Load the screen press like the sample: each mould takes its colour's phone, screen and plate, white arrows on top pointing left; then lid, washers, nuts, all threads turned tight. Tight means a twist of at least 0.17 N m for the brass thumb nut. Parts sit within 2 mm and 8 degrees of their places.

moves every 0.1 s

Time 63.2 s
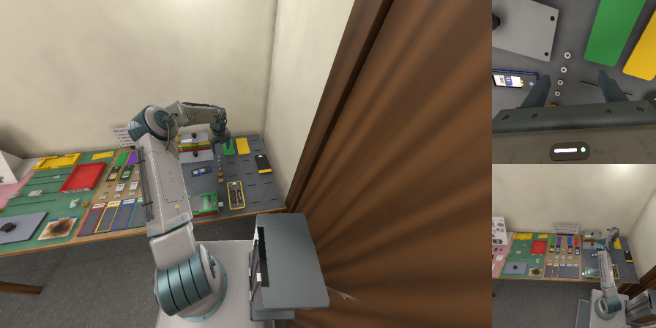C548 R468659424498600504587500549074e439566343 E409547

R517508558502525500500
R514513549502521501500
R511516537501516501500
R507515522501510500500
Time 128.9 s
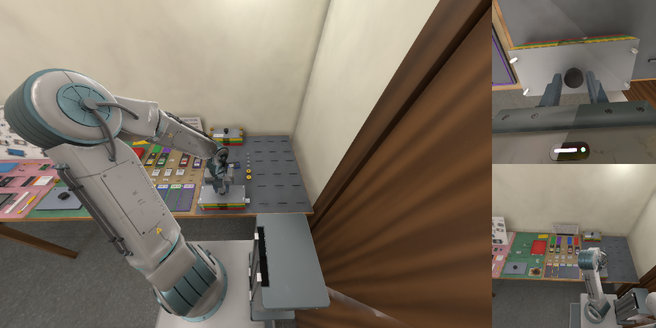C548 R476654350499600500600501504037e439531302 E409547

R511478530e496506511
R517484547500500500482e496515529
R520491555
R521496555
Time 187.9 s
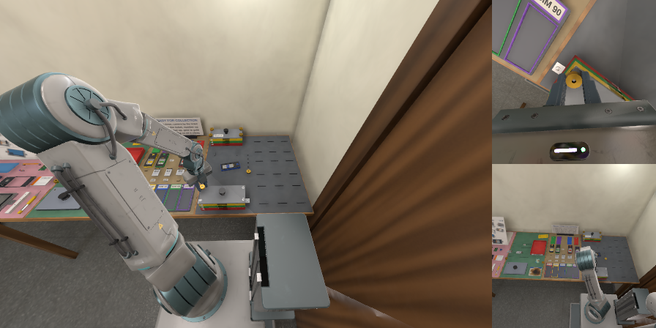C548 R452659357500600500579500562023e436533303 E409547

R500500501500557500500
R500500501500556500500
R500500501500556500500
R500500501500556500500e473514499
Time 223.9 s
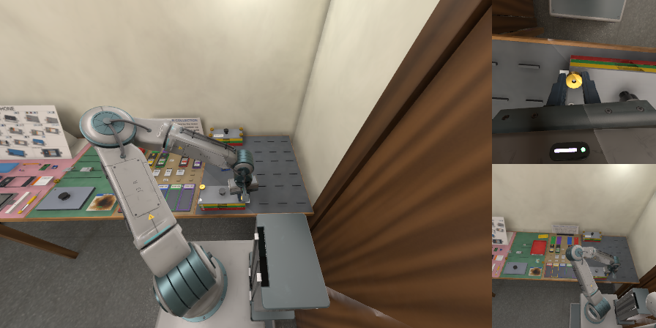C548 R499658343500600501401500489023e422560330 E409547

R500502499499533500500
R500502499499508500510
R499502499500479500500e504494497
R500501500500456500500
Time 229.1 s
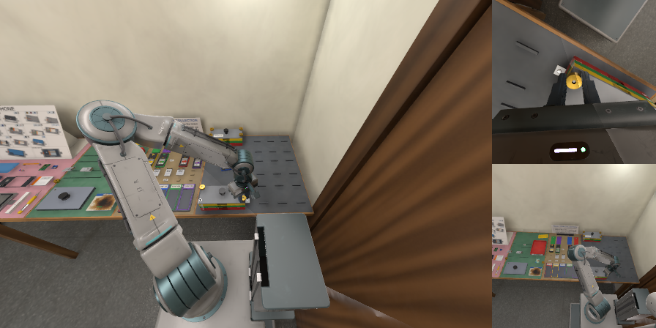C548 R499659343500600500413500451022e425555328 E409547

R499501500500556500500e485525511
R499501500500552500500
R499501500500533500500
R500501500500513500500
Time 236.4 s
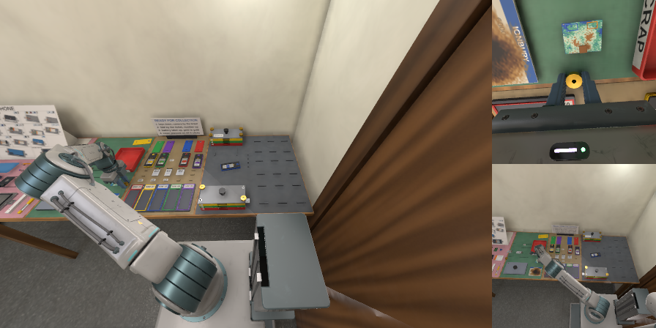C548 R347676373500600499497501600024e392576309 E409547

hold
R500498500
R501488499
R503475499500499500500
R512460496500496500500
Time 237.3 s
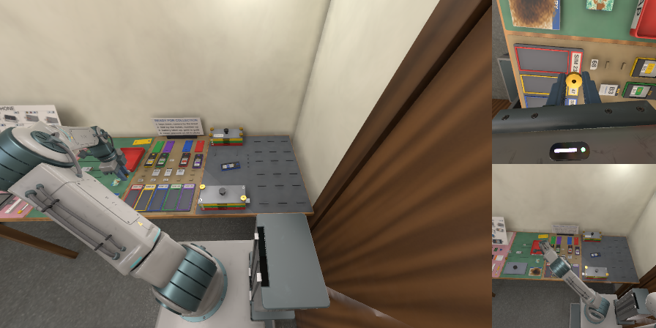C548 R365652367500600500477500597024e403554301 E409547

R559487481500481500500
R560494480500480499500
R561498480500480499500
R561500480500480499500
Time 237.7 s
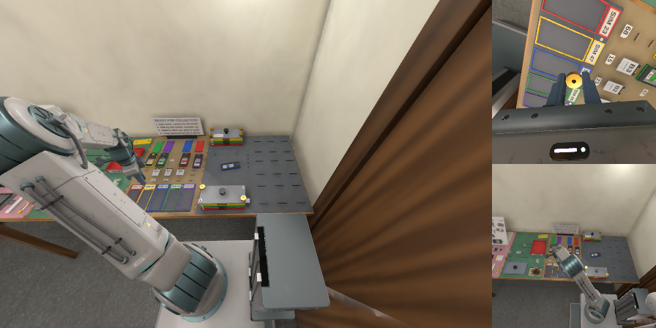C548 R387649360500600500452500588024e419538296 E409547

R561500480500480499500
R560499480500480500500
R560499480500480500500
R561500480500480499500
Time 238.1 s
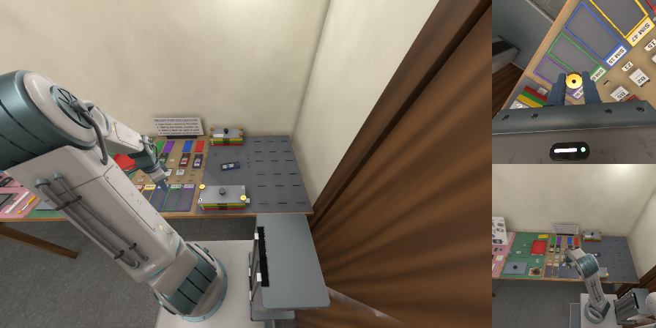C548 R417649350500600500426500567024e437529293 E409547

R560500480500481499500
R559501481500481500500
R556502482500481500500
R548503484500484499500
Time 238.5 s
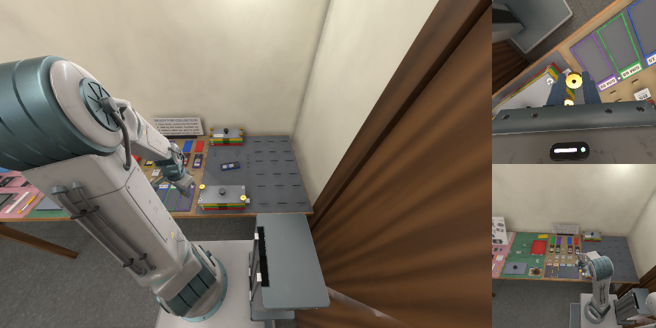C548 R441650342499600500410499544024e452523288 E409547

R538504487500488499500
R526505492500492499500
R516505496500495499500
R507504498500497500500
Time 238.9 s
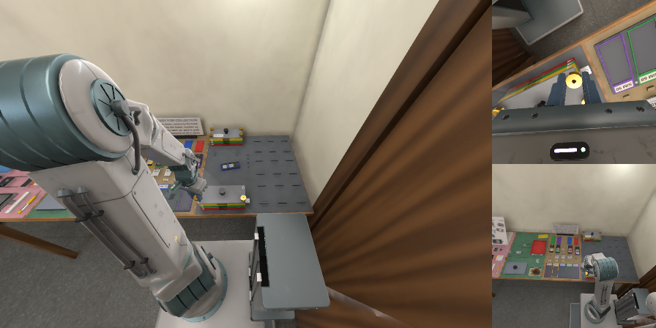C548 R451652339500600500406500534024e457522286 E409547

R502502499500499500500
R500500500
hold
hold
hold
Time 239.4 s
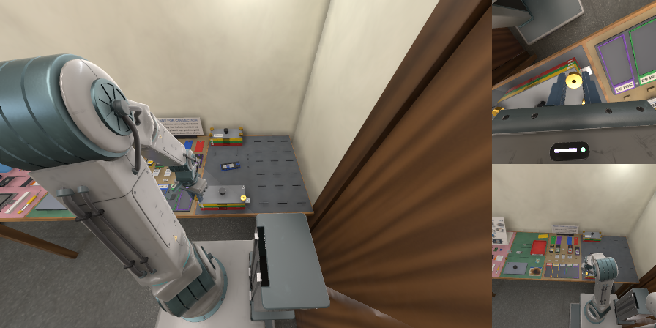C548 R452652339500600500406500534024e457522287 E409547

R500501501
R501502502
R501503504
R501503504
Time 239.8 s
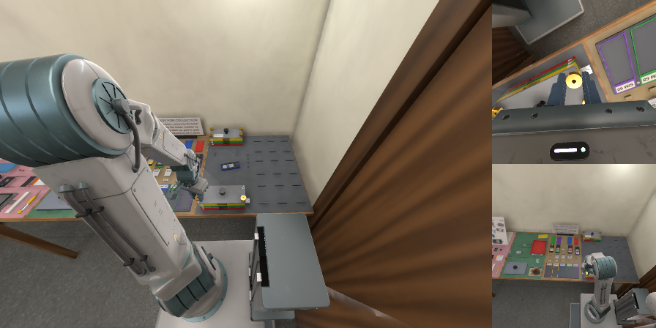C548 R452653340500600500406500534024e456523288 E409547

R501504504
R501504504
R501503504
R501503504
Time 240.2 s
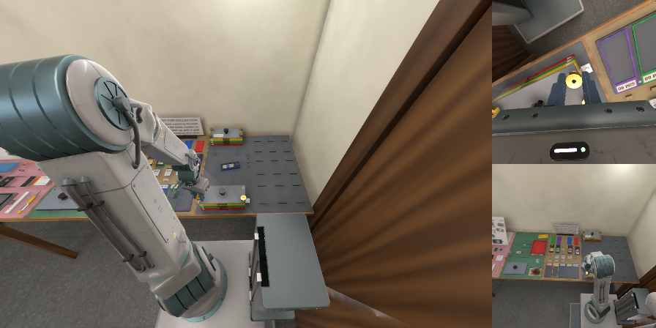C548 R452654341500600500406500534024e455524291 E409547

R501504502
R501505501
R500506500
R500506500
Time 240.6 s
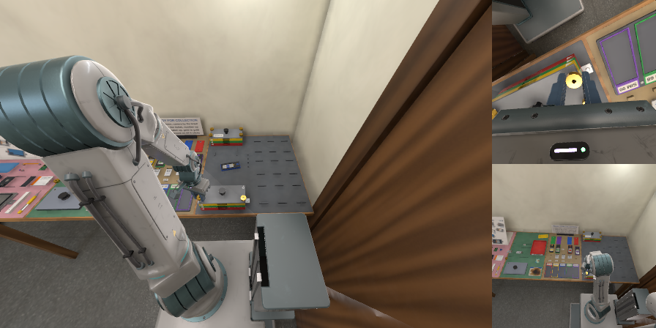C548 R453657342500600500406500534024e453525293 E409547

R500498500
hold
hold
hold
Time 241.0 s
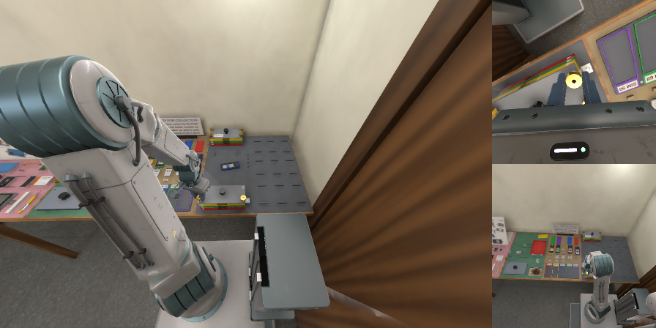C548 R453656342500600500406500534024e454524293 E409547

hold
hold
hold
R500502500
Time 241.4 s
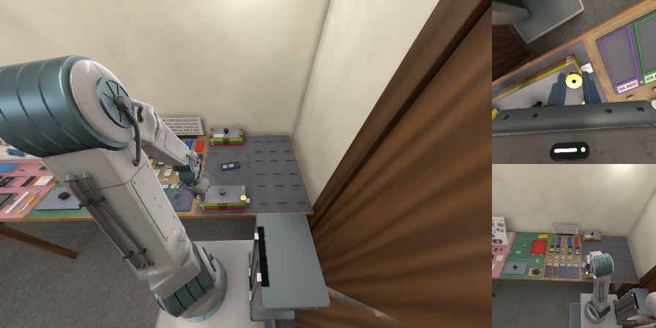C548 R453656342500600500406500534024e454524293 E409547

R500504500
R500505500
R500504500
R500504499
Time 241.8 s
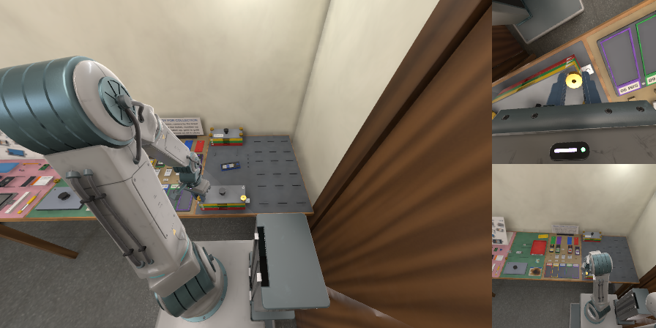C548 R453658342500600500406500534023e453525294 E409547

R500500500
hold
hold
hold
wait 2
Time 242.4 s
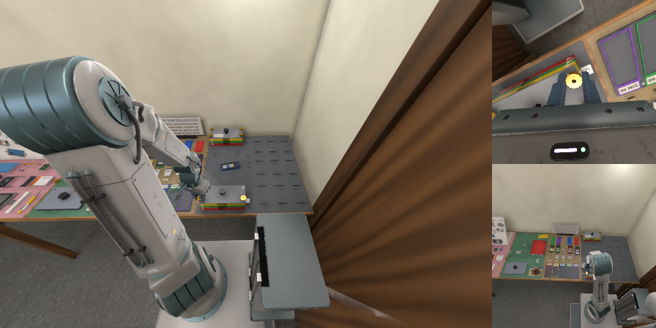C548 R453658342500600500406500534023e453525294 E409547

R500500500500523500506
R500500500500546501500
R500500500500556501500
R500500500500556500500
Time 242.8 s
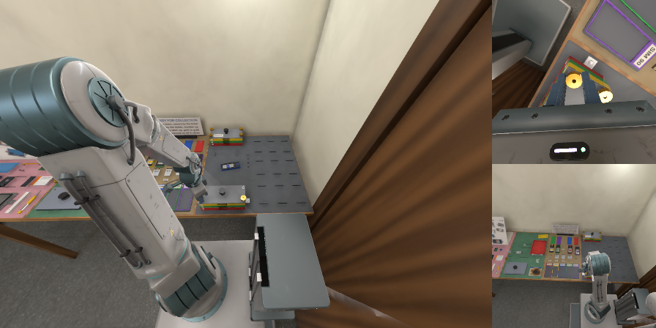C548 R453658342500600500437500577024e451525294 E409547

R500500500499556500500
R500500500499556500500
R500500500500556500500e483503498
R500500500500556500500
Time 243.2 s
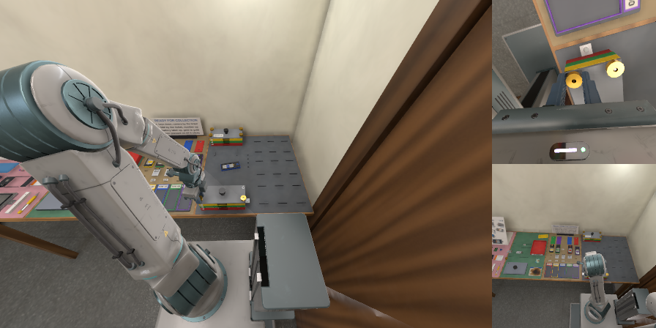C548 R453658342500600500525500597024e445526293 E409547

R500500500499556500500
R500500500499556500500
R500500500499556500500e478507497
R500500500500556500500
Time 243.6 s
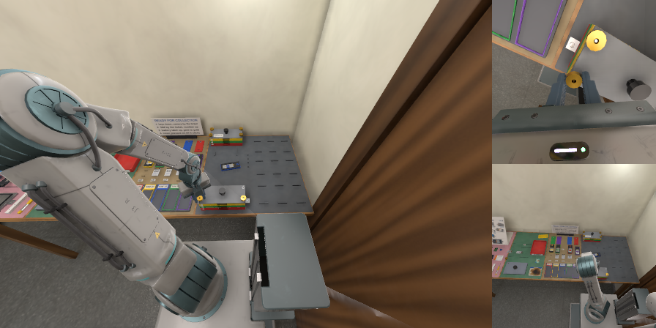C548 R453658342500600500589500546024e437528292 E409547

R500500500500556500500
R500500500500556500500e472511498
R500500500499556500500
R500500500499556500500
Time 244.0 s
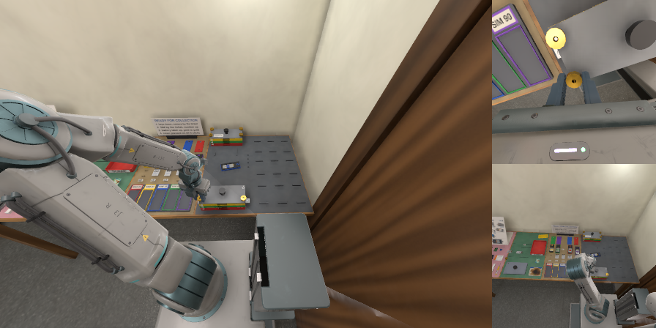C548 R453658342499600500594500465024e426533291 E409547

R500501500500556499500
R501501500500556499500e466521498
R501501500500556500500
R501501500499556500500
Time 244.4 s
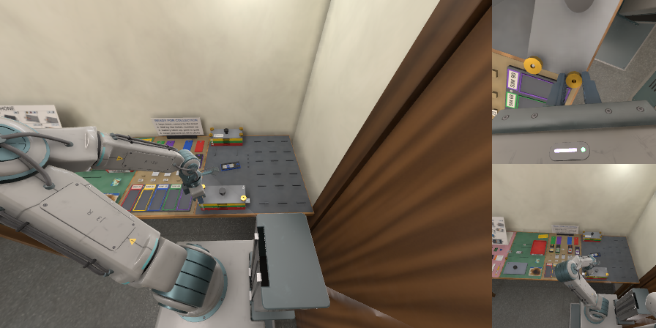C548 R453658342499600500537500407024e413541290 E409547

R501501500499556500500e468525500
R501501500499556499500
R501501499500556499500
R501501499500556499500
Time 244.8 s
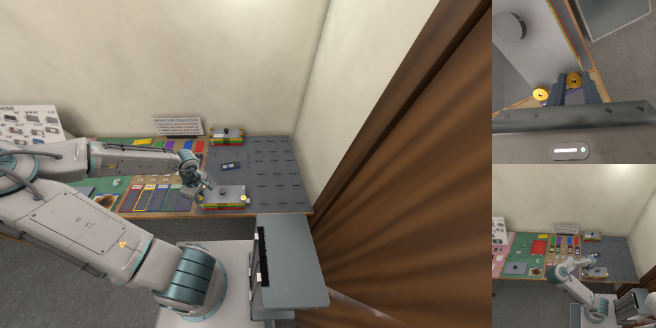C548 R453657342500600500466500406024e401551290 E409547

R501501499499556499500e477527502
R501501499499553500500
R501502499500533500500
R501502499500509500510
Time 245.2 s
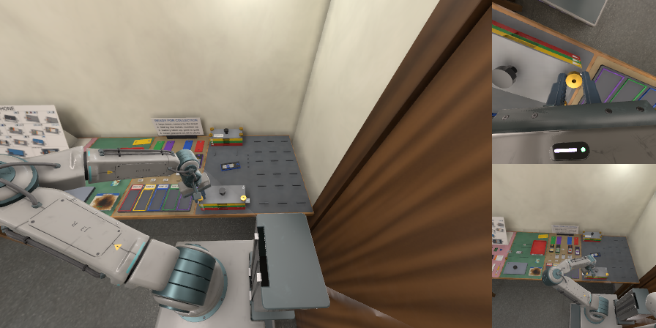C548 R453658342499600501413500451026e393560290 E409547

R501502499500479500509e505494500
R500501500500456500500
R500500500500445500500
R500500500500443500500
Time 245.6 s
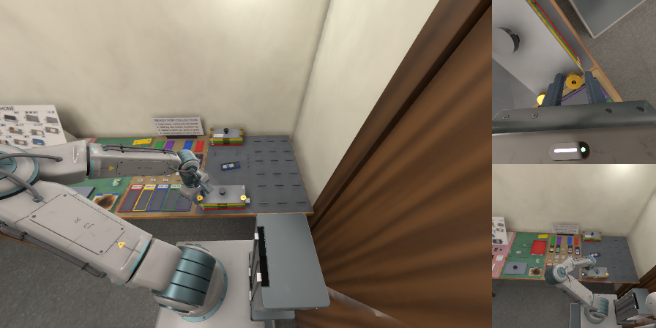C548 R453658342500600500459500409033e398554290 E409547

R500500500500444500500e522476499
R500499500501444500500
R500499500501444500500
R500499500500444500500
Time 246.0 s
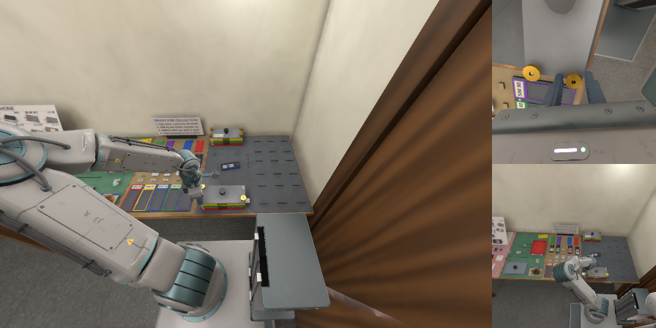C548 R453658342500600500540500408033e410543290 E409547

R500500500500444500500e527480501
R500500500500444500500
R500500500500444500500
R500499500501444500500
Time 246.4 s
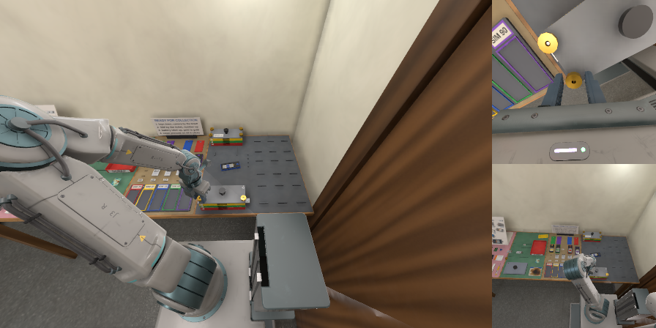C548 R453658342500600500591500459033e422535291 E409547

R500499500501444500500
R500500500500444500500e525489503
R500500500500444500500
R500500500500444500500
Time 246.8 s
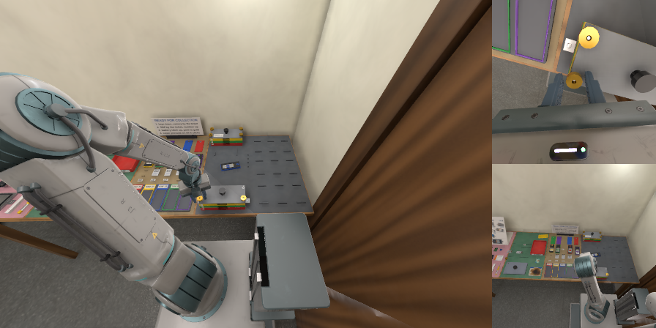C548 R453658342500600500592501540033e435529292 E409547

R500499500501444500500
R500500500501444500500
R500500500500444500500
R500500500500444499500e512497502
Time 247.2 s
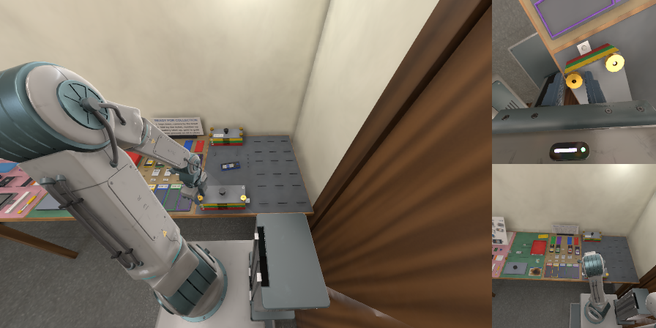C548 R453658342500600500531500595033e444527293 E409547

R500499500501444500500
R500500499500444500500
R501500500500444500500
R500500501500444500500
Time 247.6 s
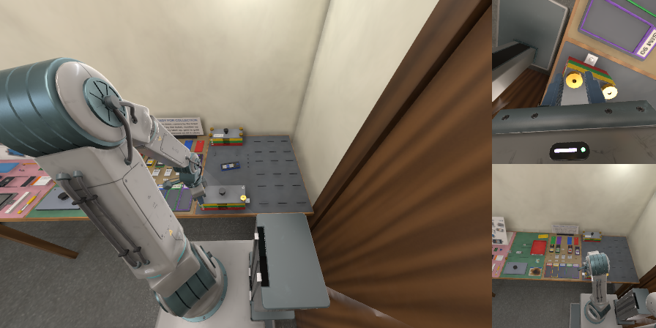C548 R453658342500600500450500587033e449526294 E409547

R499500500501444500500
R500500500501448500500
R500500500500468500500
R500500500500488500500
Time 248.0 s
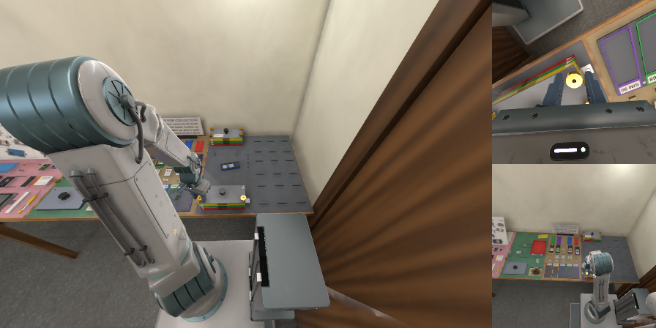C548 R453658342500600500406500534033e454525295 E409547

hold
hold
R500500500500524500487
R500500500500547500500e488501498
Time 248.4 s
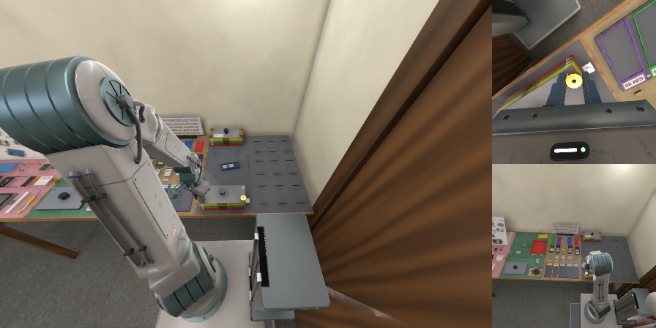C548 R453658342500600500411500545024e453525294 E409547

R500500500499556500500
R500500500499556500500
R500500500500556500500
R500500500500556500500
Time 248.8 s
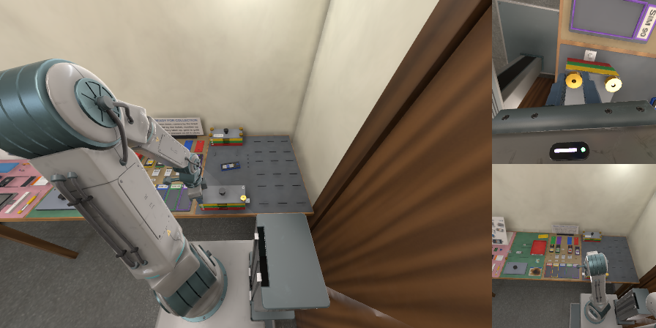C548 R453658342500600500483500599024e448526294 E409547

R500500500500556500500
R500500500500557500500e483504497
R500500500500557500500
R500500500500556500500
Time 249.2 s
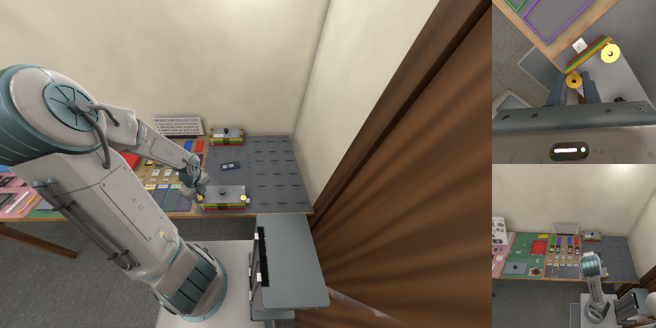C548 R453658342500600500562500578024e441527292 E409547

R500500500500556500500e478507498
R500500500499556500500
R500500500500556500500
R500500500500556500500e472511497
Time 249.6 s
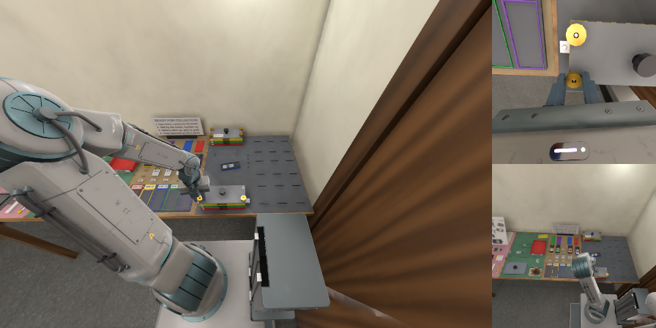C548 R453658342500600500600500506024e432530291 E409547

R500500500500556500500
R500500500500556500500
R500500500500556500500e468519498
R501500500499556500500
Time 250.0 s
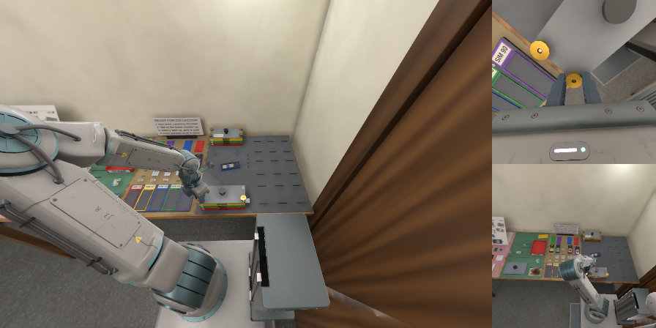C548 R452658342500600500571500430024e419537290 E409547

R501501500499556500500
R501501500500556500500e469524499
R501501500500556499500
R501501500499556499500
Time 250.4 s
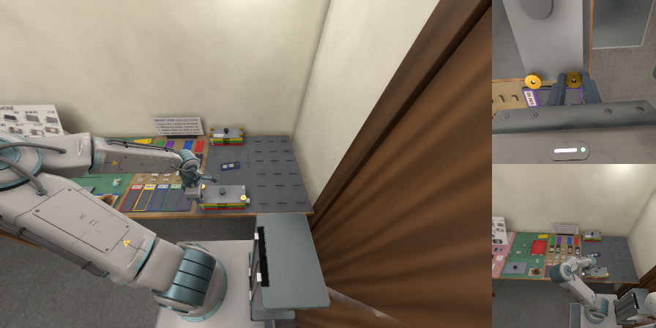C548 R453658342500600500496500400024e406546290 E409547

R501501499499556500500
R501501499500556499500e476526501
R501501499499556499500
R501501499499552499500e480526503
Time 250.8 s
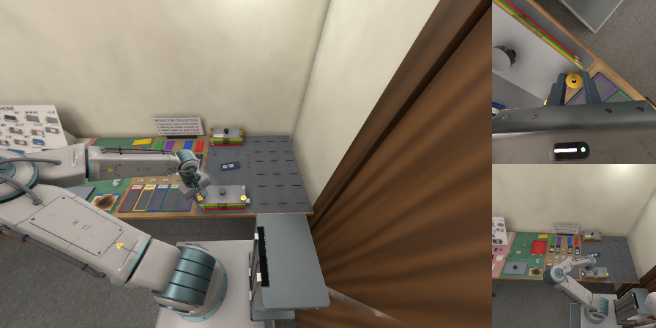C548 R453658342500600500424500435024e396557290 E409547

R501501499500533500500
R501502499500509500510
R501502499500479500509
R501502499500456499500
